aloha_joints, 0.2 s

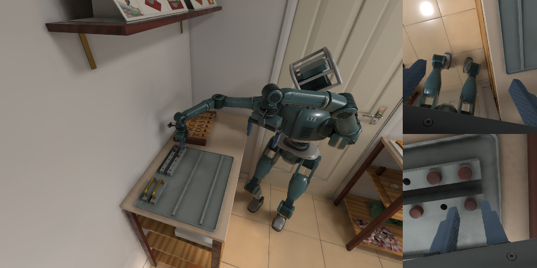R joints 93 57 -97 53 -87 87 -124, 534 -517 71, 0 -1 -100, -86 -50 0, 29. L joints 138 -10 -127 46 -28 99 -136, 480 -34 359, 0 0 -100, 0 -100 0, 110. Torso joints 360. Base. Camera 1099 212 854, -57 -56 -60, -70 72 -1
[2.414, -0.166, -2.213, 0.801, -0.483, 1.727, -2.379, 1.00, 1.619, 0.991, -1.688, 0.932, -1.510, 1.525, -2.161, 0.26, 0.360, 0.000, 0.000, 0.000]

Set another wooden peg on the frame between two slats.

[2.413, -0.166, -2.213, 0.801, -0.483, 1.726, -2.379, 1.00, 1.593, 0.993, -1.688, 0.934, -1.509, 1.498, -2.160, 0.26, 0.360, 0.000, 0.000, 0.000]
